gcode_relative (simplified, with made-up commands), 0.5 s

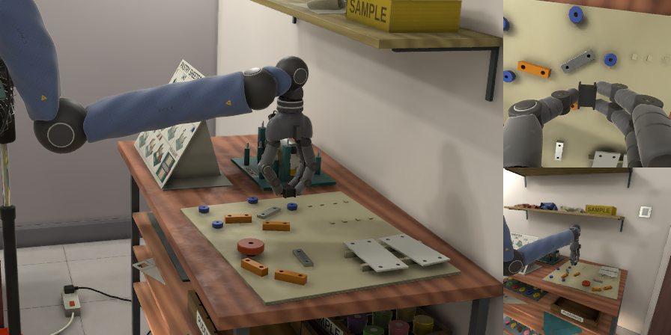R 584 -710 854, 0 -1 -100, 83 -56 1, 22, tips 0 -23 176, 15 22 178, -15 22 178. Base. Camera -1007 -1558 1464, 82 49 -30, 52 -85 4

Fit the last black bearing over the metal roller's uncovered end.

G91 G1 X69.2 Y76.3 Z10.1 A0.2 B-0.2 C-20.1 S8.0
